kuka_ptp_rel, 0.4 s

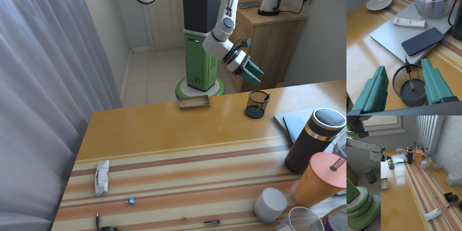R joints -154 87 112 127 -13 -71 84, 252 504 181, -15 83 -54, 98 18 0, 50. Torso joints 437. Camera 917 686 620, -49 -52 -70, -65 75 -10

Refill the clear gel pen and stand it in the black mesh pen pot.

PTP_REL {A1 -0.37, A2 1.22, A3 -1.06, A4 1.70, A5 -1.44, A6 -0.94, A7 -0.03}
GRIP(50.2)
